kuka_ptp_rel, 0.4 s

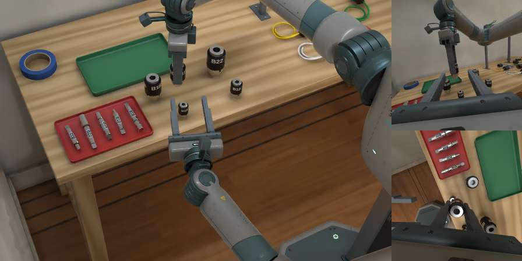R joints -6 82 23 118 -89 108 -126, 401 -558 160, 0 0 -100, -47 -88 0, 42. L joints 55 -10 -74 76 -54 33 -72, 429 -436 174, -34 -94 2, -94 34 0, 70. Torso joints 686. Camera 870 407 1242, -30 -55 -78, -89 45 3

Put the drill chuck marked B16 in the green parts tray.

R: PTP_REL {A1 -1.78, A2 3.80, A3 -0.87, A4 -17.30, A5 -2.32, A6 -4.23, A7 -7.18}
R: GRIP(32.7)
L: PTP_REL {A1 0.09, A2 1.14, A3 0.19, A4 1.00, A5 0.19, A6 0.28, A7 0.22}
